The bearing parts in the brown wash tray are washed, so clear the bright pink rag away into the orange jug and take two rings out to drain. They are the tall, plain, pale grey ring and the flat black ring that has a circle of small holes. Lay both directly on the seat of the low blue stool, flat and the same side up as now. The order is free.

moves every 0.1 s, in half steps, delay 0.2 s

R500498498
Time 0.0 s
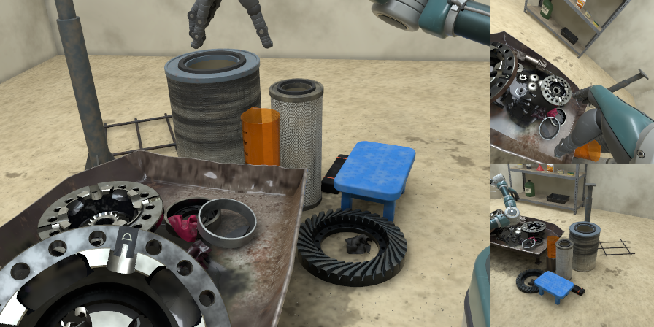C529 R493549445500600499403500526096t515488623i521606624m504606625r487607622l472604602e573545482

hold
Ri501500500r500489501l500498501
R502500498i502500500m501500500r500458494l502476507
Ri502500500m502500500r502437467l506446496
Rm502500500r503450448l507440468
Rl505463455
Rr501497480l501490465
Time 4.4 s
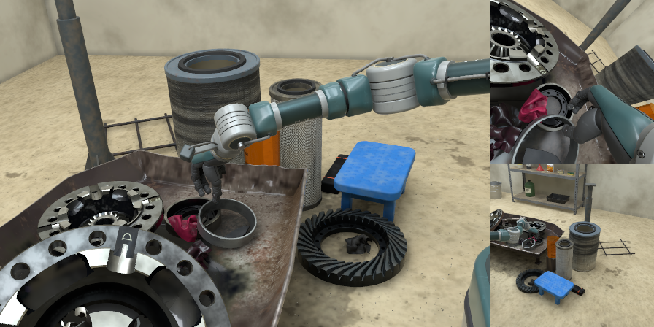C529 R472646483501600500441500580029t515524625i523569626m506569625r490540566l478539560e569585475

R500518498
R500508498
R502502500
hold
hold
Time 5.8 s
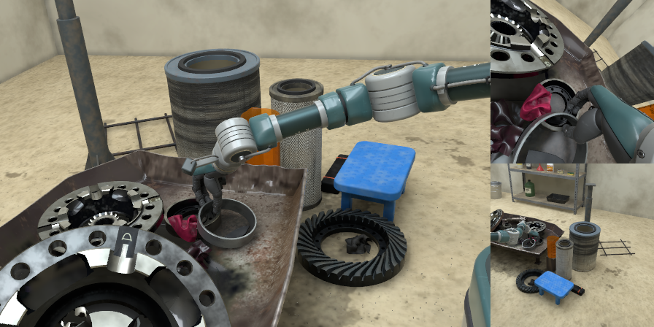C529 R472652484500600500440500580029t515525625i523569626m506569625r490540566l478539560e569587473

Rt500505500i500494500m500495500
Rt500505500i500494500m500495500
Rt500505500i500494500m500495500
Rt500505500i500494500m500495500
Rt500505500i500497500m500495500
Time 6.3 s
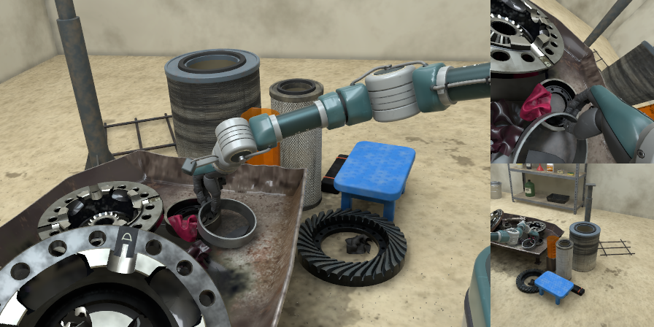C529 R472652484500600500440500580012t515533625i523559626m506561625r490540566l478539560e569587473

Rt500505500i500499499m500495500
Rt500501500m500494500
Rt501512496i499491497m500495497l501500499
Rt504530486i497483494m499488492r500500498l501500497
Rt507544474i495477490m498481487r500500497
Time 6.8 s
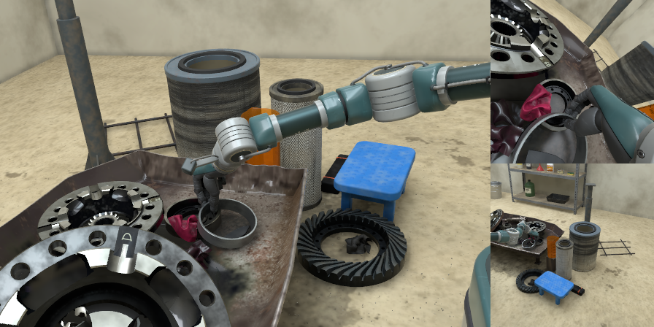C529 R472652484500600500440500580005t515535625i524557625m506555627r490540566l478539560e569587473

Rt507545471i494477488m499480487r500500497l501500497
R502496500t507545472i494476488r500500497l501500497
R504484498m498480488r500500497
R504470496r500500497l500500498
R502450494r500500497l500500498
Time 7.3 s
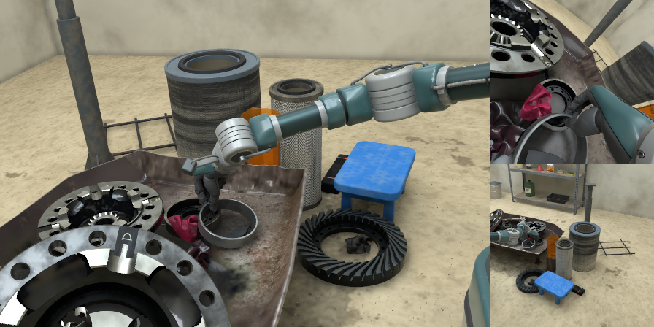C529 R472652484500600500440500580001t514538624i523554626m505554625r490540562l479539556e569587474

R504436494
R506420492i495478489r500501498l500501498
R506418492
R504424492498500500500
R504434494r499501499l500501499
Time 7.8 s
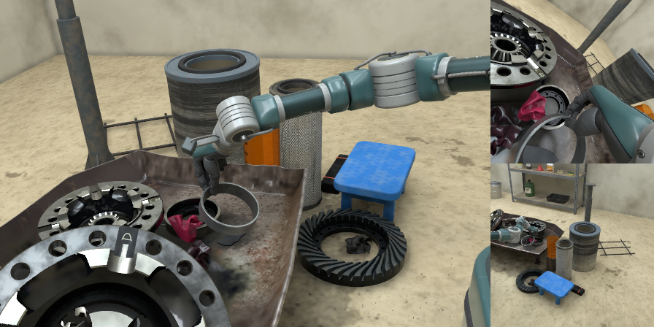C529 R473638482499600501440499580002t515537625i524553625m506554625r490540558l479540553e571582478

R504444494
R504454496
R504474496r500502499l500501499
hold
hold
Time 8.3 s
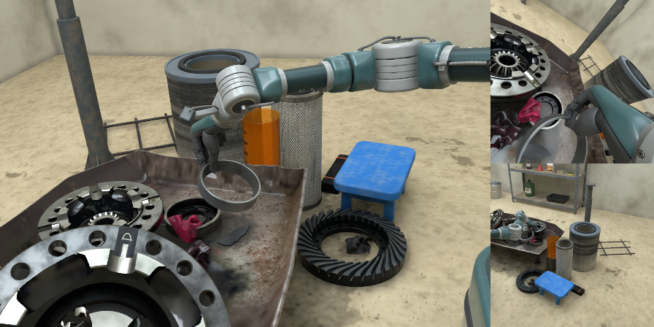C529 R474624481499600500440499580002t514537625i524553625m507555625r490541557l478541552e572576481

hold
hold
R516496506
R534498514498502498500
R554500522498504498500e542514532
R566500524498504498500e554514538
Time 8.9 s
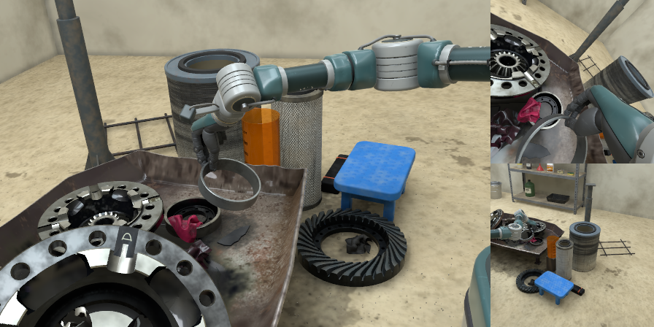C529 R475624481499600500440499580002t514537625i525553626m507554625r490543556l478542551e572575482

R580502532498506498500t509546471i494478488e570506546
R590504538498506498500e578500548
R598506540498506498500e588494548
R600504540498506498500
R600504544498506498500
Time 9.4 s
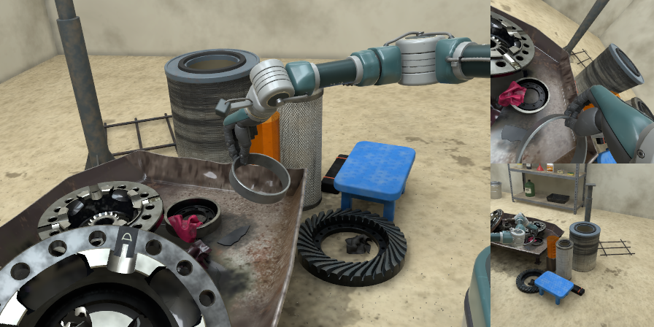C529 R493626489499600500444500583002t514537625i523553625m507555625r490543556l478542551e589577493

R598504548498506498500
R596504554498506498500
R592504558498508498500
R588504564498508498500
R586506566500506498500
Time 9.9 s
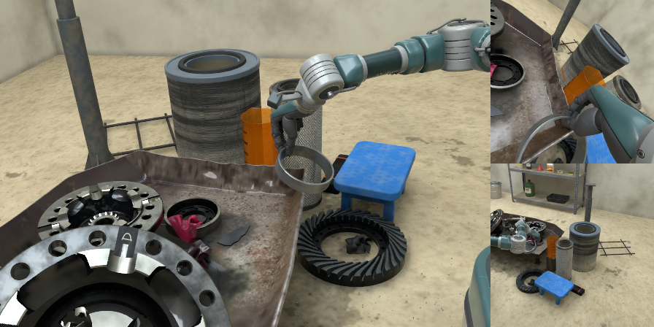C529 R519628502499600500448500586002t514537625i523553625m507555625r490543556l478542551e614574503

R584504572500506498500
R580506574498506498500
R576504578498508498500
R576504578498508498500
R574504578498506498500
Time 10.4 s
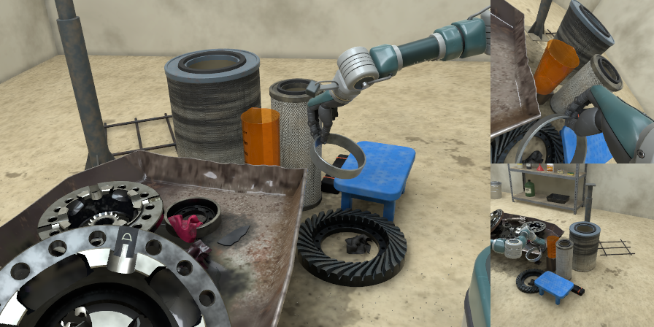C529 R541630520499600500454500589002t514537625i523553625m507555625r490543556l478542551e636567505

R572506576500506498500
R564512566500506498500
R558520556
R550528544498502500500
R544534536
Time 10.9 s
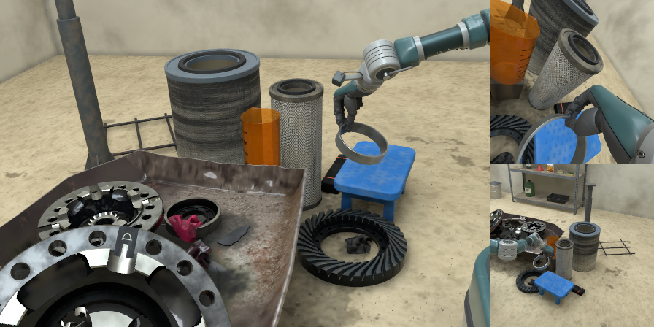C529 R560633541500600500459500591002t514537625i523553625m507555625r490543556l478542551e649560503

R534534526
R530532518
R522524512
R518518510
R510508506
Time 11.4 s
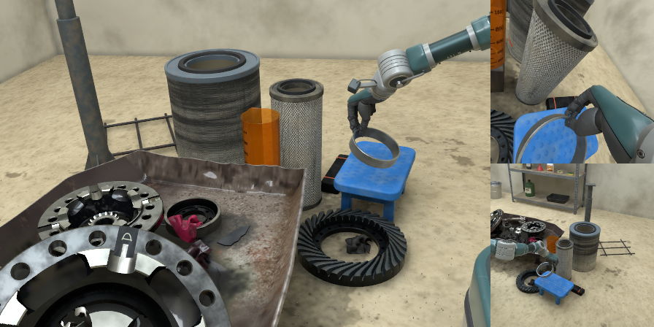C529 R570643550500600500460500592002t514537625i523553625m507555625r490543556l478542551e652559502

hold
hold
hold
hold
R488504498
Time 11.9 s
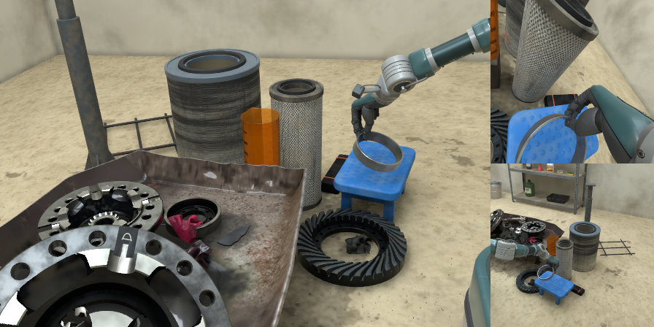C529 R573646551500600500460500592002t514537625i523553625m507555625r490543556l478542551e652559502

R480514500
R480528504
R488536508
R492542510
R494544512
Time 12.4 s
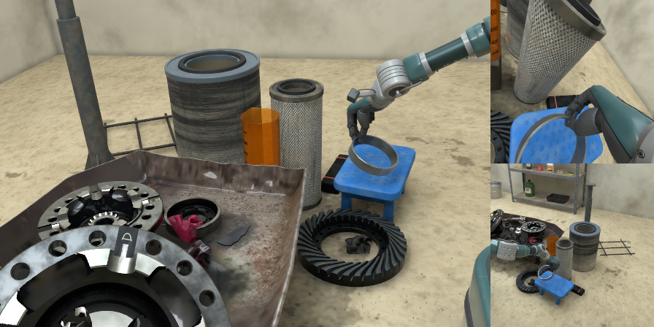C529 R569650552500600500460500592002t514537625i523553625m507555625r490543556l478542551e649561503

R496544512
R496542508t510546471
R498538506
R498534506
R498526504t509543472i495476487
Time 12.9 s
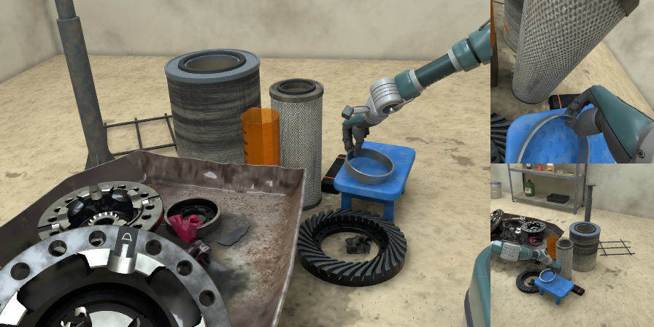C529 R568662555500600499460501592001t515538624i523554626m507555625r490543556l478542551e642568504

R498518502
R500508500
hold
R502508498
hold
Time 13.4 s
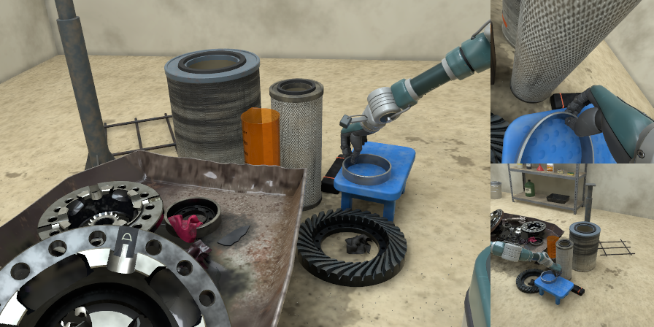C529 R567668556500600499460501592001t516539624i524555626m507555625r490543556l478542551e639571504

R502510498502500500500t506533483i495481491m498483491
R502508498t502512496i498493498m499494498
R502504496t500499500i499501500m500501500
R502498496i498502500m500501500
R502490496t501499500i499502500m500502500
R502470498t501499500i499502500m500502500
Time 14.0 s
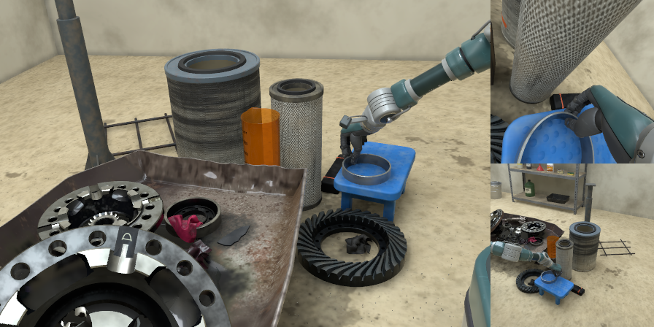C529 R567668556500600500460500592004t515537624i525556626m507557626r490543556l478542551e639572504

R500450500500500502500t500495500i500505499m500505499r500499501l500499501
R500432500t499490500i499510499m500510499r500497503
R500418498t499489500i500511499m500510499r500498506l501498505
R500406494r500500505l501499503
R496400484i500503500r500500503l501499506
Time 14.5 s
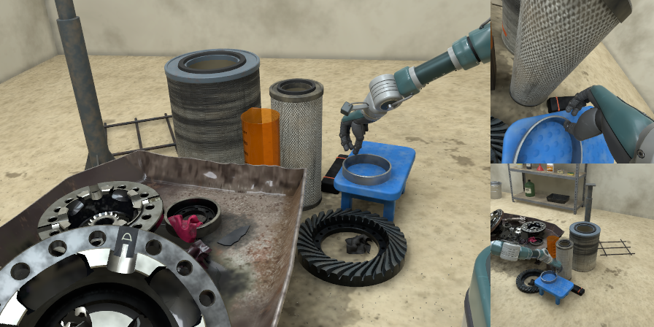C529 R567657556499600500460500592020t515530624i524564625m507565625r490540558l478541552e643567504

R490416456500498500500r500500502
R482438426500496500500r500500502l500499504
R466466410r500500502
R450482408500496500500r500500502
R434494410498494500500r500500502
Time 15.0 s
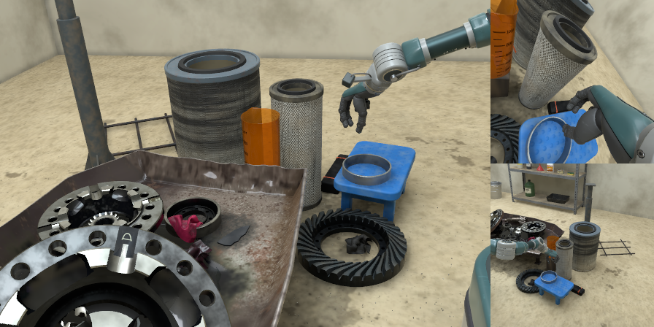C529 R564636545499600501459499591030t515525624i524569625m507569625r490540564l478539559e651559502

R428492416498492500500
R422492420
R420492422500494500500e432528510
R418494424500494500500e426526506
R416490428502494500500
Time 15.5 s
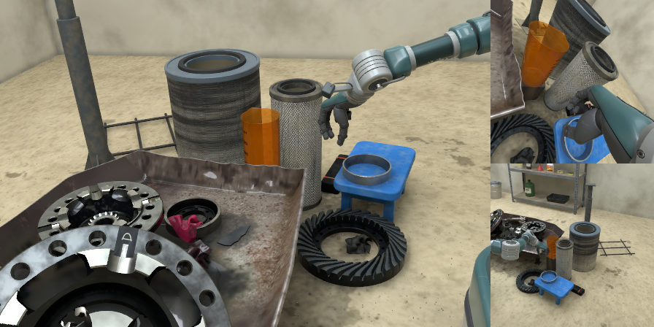C529 R547634523499600500454500589030t515524624i524569625m507569625r490540566l478539560e642565504

R416494430502494500500
R414492432502494502500
R412492434504496504500
R410490434506496504500
R408492436508494504500
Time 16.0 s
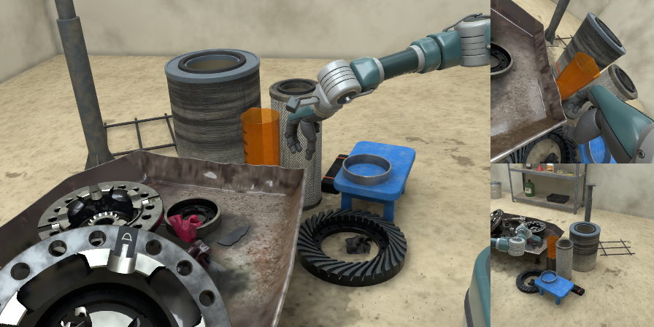C529 R524632504499600501450498586030t515524624i524569625m507569625r490540566l478539560e620573504

R408492438508494506500
R408492440508494506500
R408492442508494506500
R406492442508494506500
R408490442508496506500
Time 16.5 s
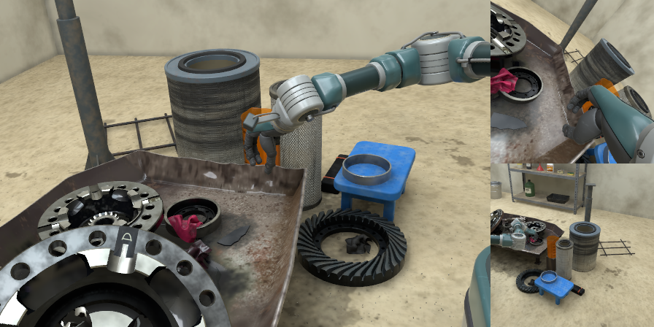C529 R500630487495600507446491584030t515524624i524569625m507569625r490540566l478539560e596579496

R410490442508496506500
R412492444508494506500
R418496450508494506500
R426502458508496506500e438492440
R434510470506496504500e446488444
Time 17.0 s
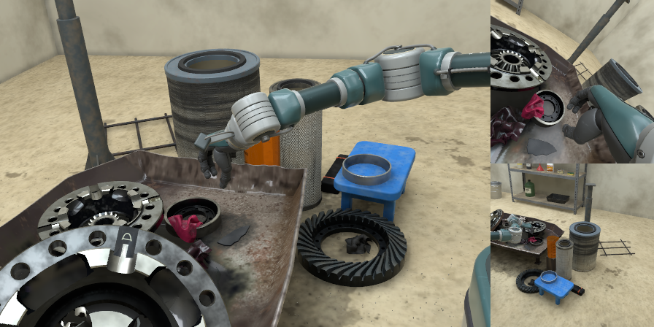C529 R476629473490599513442483580030t515524624i524569625m507569625r490540566l478539560e574580481

R444522482e456488450
R462532500e472494464
R478534512e484504476
R488530514e492512484
R492526510e498514488
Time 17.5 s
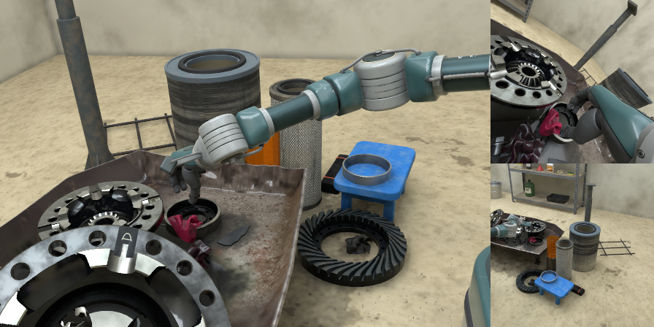C529 R461634468488598516441480578030t515524624i524569625m507569625r490540566l478539560e561578468

R496514506e500506494
hold
hold
hold
R502514502t500496500i500503500m499503500
R502530506t500491500i500509500m499509500
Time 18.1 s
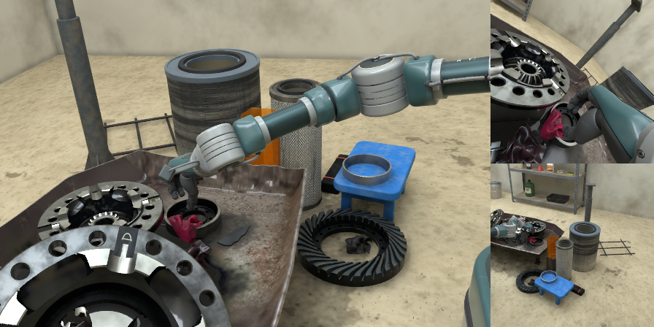C529 R460639470488598516441480578030t515524624i524569625m507569625r490540566l478539560e560580465

R500542508t500489500i500511500m500511500e494510486
R500544510e492510484
R498540508
R498538506
R496526506
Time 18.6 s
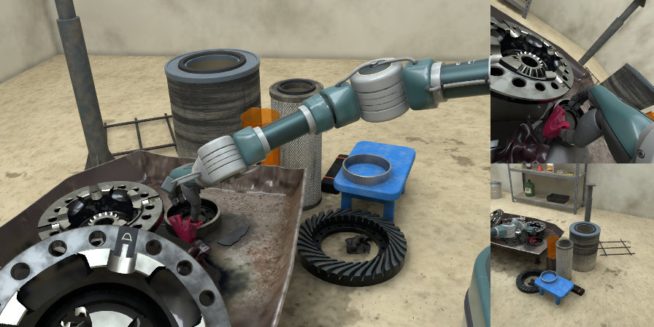C529 R460647472488598516441479578051t514514624i524580625m506580625r490540566l478539560e559582463

R498520502
R500510500
hold
hold
hold
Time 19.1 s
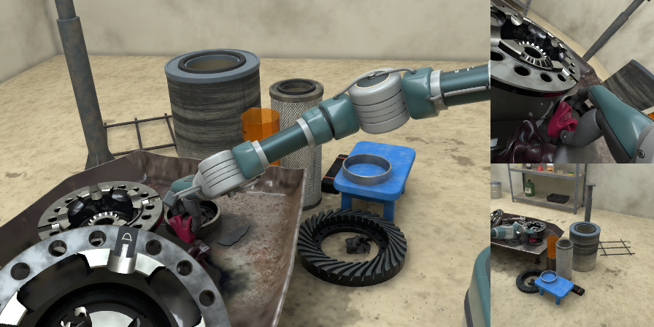C529 R459654473488598516441480578053t515513624i524581625m507581625r490540566l478539560e558585460

hold
Rt500502500i500499500
Rt500506500i500495500m500496500
hold
Rt500505500i500495500m500495500
Ri500495500m500496500
Rt500504500i500495500m500496500
Rt500504500i500495500m500496500
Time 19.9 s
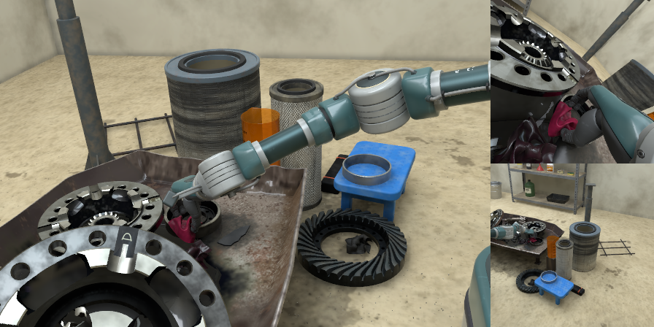C529 R459654473488598516441480578045t515517624i524576625m507577625r490540566l478539560e558585460

Rt500505500i500495500m500496500
Ri500495500m500496500
Rt500506500i500495500m500496500
Rt500506499i500495500m500496500
Ri500495500m500496500
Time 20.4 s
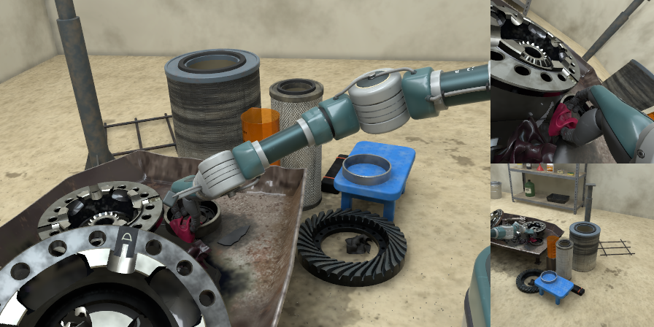C529 R459654473488598516441480578035t515519625i524568625m507570625r490540566l478539560e558585460

Rt499506500i500495500m500496501
Ri500495500m500496500
Rt499505500i500495500m500495500
Rt499507500i500495500m500495500
Ri500495500m500495500
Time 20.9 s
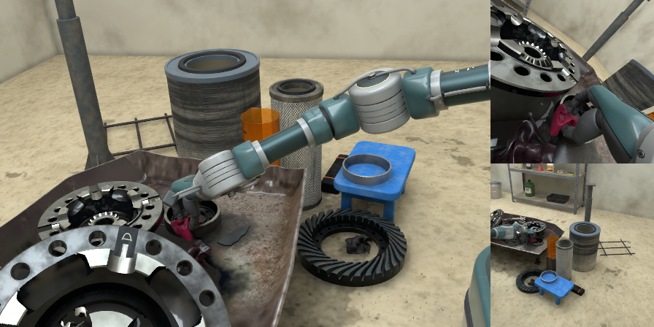C529 R459654473488598516441480578023t516524625i524560625m507564625r490540566l478539560e558585460

Rt499507500i500494500m500495500
Rt499508499i500494500m500495500
Rt499509499i500494499m500495500
Rt499504499i500494498m500495500
R500500502502500502500m500494500
